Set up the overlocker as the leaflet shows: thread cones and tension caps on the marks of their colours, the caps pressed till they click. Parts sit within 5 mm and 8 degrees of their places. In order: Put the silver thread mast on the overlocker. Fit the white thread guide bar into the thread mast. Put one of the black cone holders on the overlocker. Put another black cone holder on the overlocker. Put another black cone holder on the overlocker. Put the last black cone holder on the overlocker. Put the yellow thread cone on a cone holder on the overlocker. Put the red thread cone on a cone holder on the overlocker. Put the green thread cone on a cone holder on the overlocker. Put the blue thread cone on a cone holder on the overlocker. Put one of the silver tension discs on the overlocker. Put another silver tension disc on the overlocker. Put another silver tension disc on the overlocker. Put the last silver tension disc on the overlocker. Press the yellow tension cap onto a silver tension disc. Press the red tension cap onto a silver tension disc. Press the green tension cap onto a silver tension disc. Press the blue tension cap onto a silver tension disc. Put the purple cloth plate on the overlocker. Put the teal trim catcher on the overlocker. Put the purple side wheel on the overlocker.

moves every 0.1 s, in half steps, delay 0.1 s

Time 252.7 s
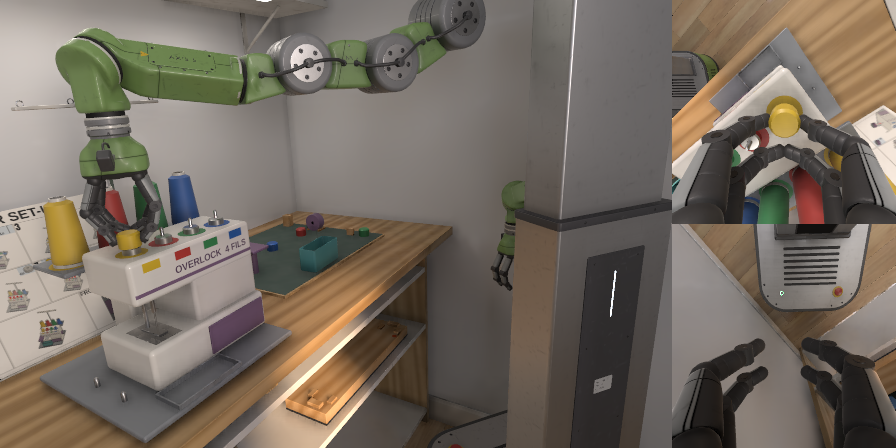C516 R622636544500600500405500468040t518472646i518528647m482528647r482472647e669532500 L418544414500600500404500471026t518521646i518479647m482495641r482506642e487484448

Li500499500m500499500
Lt500501500i500499500m500498500r500501500
Lt500501500i500498500m500498500r500502500
Lt500505499i500495499m500492501r500508501
Lt500510499i500491499m500482503r500518503
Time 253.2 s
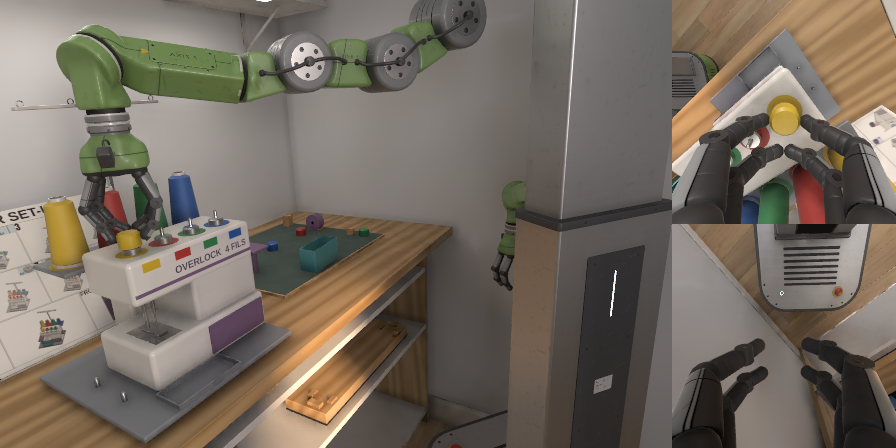C516 R622636544500600500405500468040t518472646i518528647m482528647r482472647e669532500 L418543414500600500404500471035t518526647i518475647m482491642r482510642e487484448

Lt500508500i500493500m500481504r500518504
Lt500503500i500496500m500485503r500514503
L502498501t500498501m500492502r500508502
Lt500498500m500496501
L502492501
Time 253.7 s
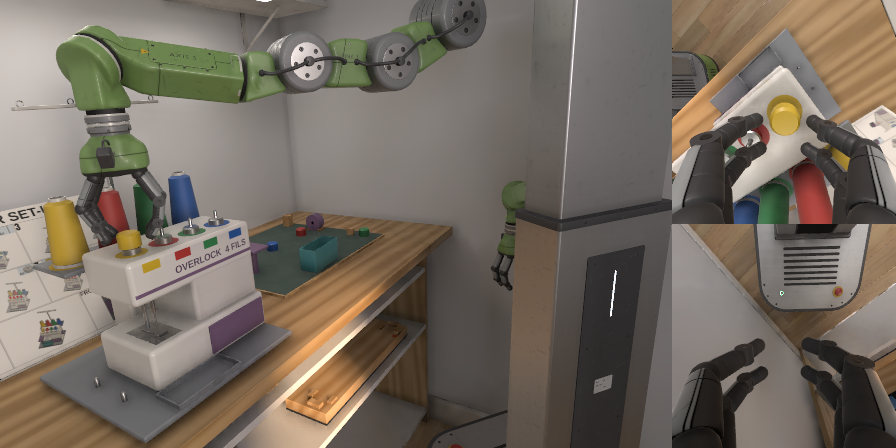C516 R622636544500600500405500468040t518472646i518528647m482528647r482472647e669532500 L418543414500600500404500471047t518531647i518469647m482471646r482530647e487484448

L505470503m500498500r500501500
L504442507500496500500
L509420524501486502500i500501500
L516414543501476504500
L521436560501468504500
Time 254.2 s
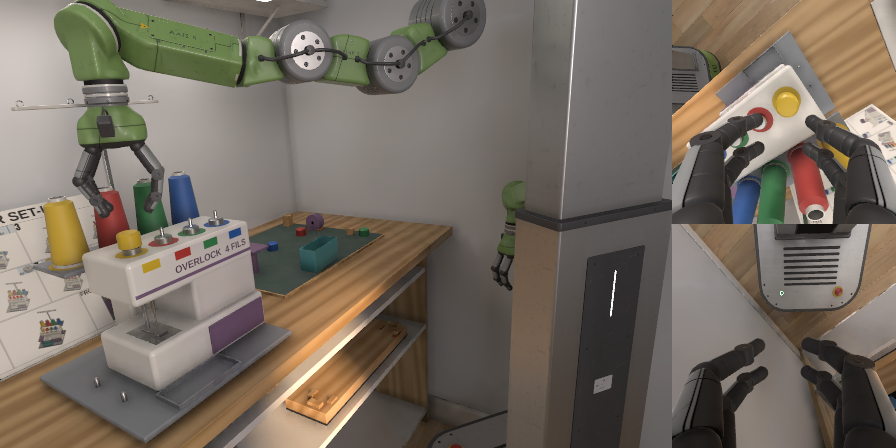C516 R622636544500600500405500468040t518472646i518528647m482528647r482472647e669532500 L419529418498600500407498462046t518531646i518469647m482469646r482531647e489479451

L524462570503462503500e525510537
L523484574504460501500e527520538
L523490573504460501500e526518538
L521492573505460503500
L523492573505460503500e529514537
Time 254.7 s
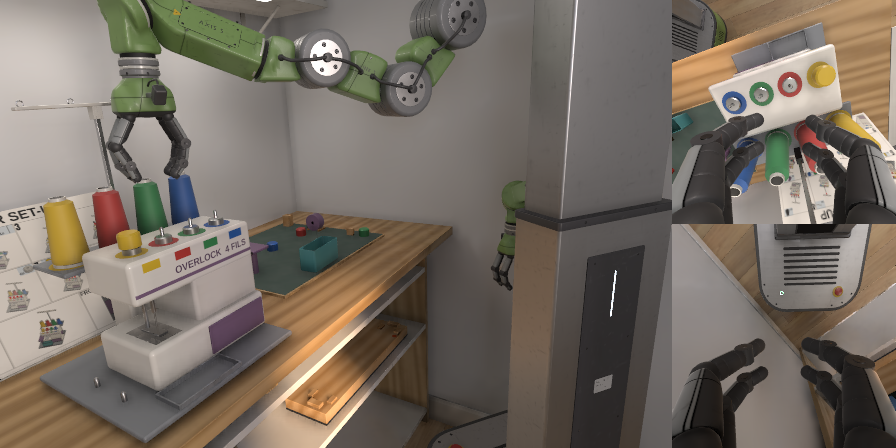C516 R622636544500600500405500468040t518472646i518528647m482528647r482472647e669532500 L423523434494600500423496436046t518531646i518469647m482469646r482531647e495482459

L525492574505458503500e529512537
L525492574505458503500
L523492573507460502500
L523492573507460502500e528506532
L521492573507460502500e528510532
